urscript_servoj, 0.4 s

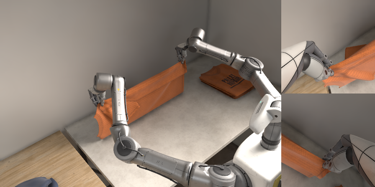R joints 88 51 -56 68 69 -79 34, 839 -294 275, 1 0 -100, 100 0 1, 0, tips 17 41 135, 26 54 136, 6 56 136, -11 51 132. L joints 81 47 -39 68 58 -87 30, 833 309 276, 1 0 -100, -100 -1 -1, 0, tips 17 -39 135, 26 -54 136, 6 -55 136, -11 -52 132. Torso joints 574. Base. Camera -274 799 1195, 66 -45 -60, -61 -79 -8
servoj([1.5340, 0.8957, -0.9735, 1.1949, 1.2007, -1.3741, 0.6013]) # right
rq_move(255) # right
set_thumb([0.017, 0.041, 0.135]) # right
set_index([0.026, 0.054, 0.136]) # right
set_middle([0.006, 0.056, 0.136]) # right
set_ring([-0.011, 0.051, 0.132]) # right
servoj([1.4201, 0.8223, -0.6862, 1.1922, 1.0095, -1.5192, 0.5261]) # left
rq_move(255) # left
set_thumb([0.017, -0.039, 0.135]) # left
set_index([0.026, -0.054, 0.136]) # left
set_middle([0.006, -0.055, 0.136]) # left
set_ring([-0.011, -0.052, 0.132]) # left
set_torso([0.574])
set_base([0.000, 0.000, 0.0000])

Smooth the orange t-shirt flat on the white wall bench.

servoj([1.4634, 0.9606, -0.9925, 1.3536, 1.1729, -1.3279, 0.6911]) # right
set_thumb([0.023, 0.084, 0.112]) # right
set_index([0.018, 0.030, 0.123]) # right
set_middle([0.005, 0.043, 0.129]) # right
set_ring([-0.011, 0.052, 0.132]) # right
servoj([1.3289, 0.8757, -0.6946, 1.3492, 0.9969, -1.4879, 0.6086]) # left
set_thumb([0.022, -0.080, 0.113]) # left
set_index([0.019, -0.030, 0.123]) # left
set_middle([0.005, -0.041, 0.129]) # left
set_ring([-0.011, -0.051, 0.132]) # left
set_torso([0.575])
set_base([0.000, 0.000, 0.0002])
